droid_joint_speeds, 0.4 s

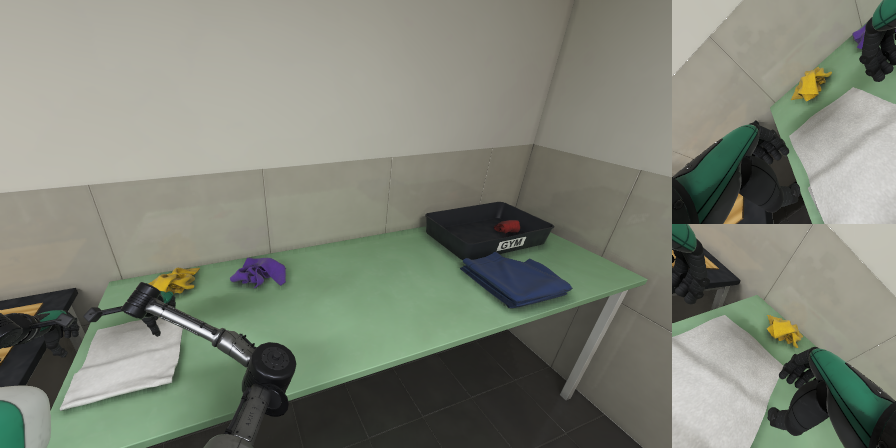R joints 92 34 -64 94 46 -80 49, 664 -94 128, 14 1 -99, 99 8 14, 44, tips 15 17 124, 21 76 125, 4 77 125, -12 77 122, -28 79 109. L joints 85 33 -54 96 41 -84 44, 663 114 130, 14 0 -99, -99 6 -14, 44, tips 15 -17 124, 21 -76 125, 4 -76 125, -13 -77 122, -27 -79 109. Torso joints 143. Base. Camera -125 -339 774, 84 -30 -45, -34 -94 1

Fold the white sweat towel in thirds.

[-0.03, -0.02, -0.01, -0.06, 0.01, 0.03, -0.03, 0.43, 0.000, -0.015, 0.000, 0.000, 0.014, 0.000, 0.000, 0.012, 0.000, 0.000, 0.015, 0.000, 0.000, 0.015, 0.000, -0.02, -0.03, -0.01, -0.07, 0.00, 0.04, -0.02, 0.41, 0.000, 0.019, -0.002, 0.000, -0.019, 0.000, 0.000, -0.019, 0.001, 0.000, -0.020, 0.001, 0.000, -0.014, 0.000, 0.000, 0.000, 0.000, 0.000]
